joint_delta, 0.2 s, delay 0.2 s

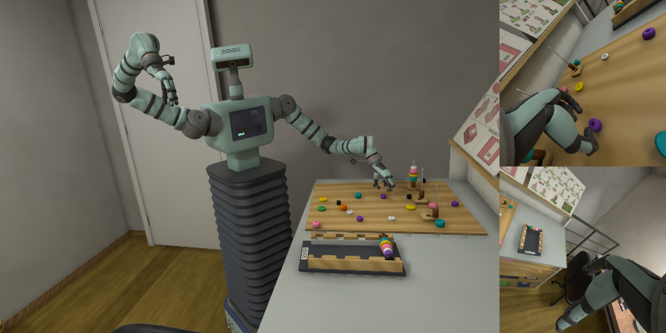R joints 39 127 -9 101 150 -92 42, 339 -422 513, 0 0 -100, 100 0 0, 81, tips 13 -10 103, 18 89 104, 3 90 105. L joints 24 35 -12 90 53 -82 41, 536 317 43, 0 0 -100, -100 1 0, 18, tips 14 -18 91, 14 -61 92, 5 -37 62. Torso joints 398. Base. Camera 1289 -704 565, -84 47 -29, 52 85 -13

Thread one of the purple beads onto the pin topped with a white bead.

R499500500500500500500500 L489487487464469557473497t500497500i500503500m500500500 B500500500
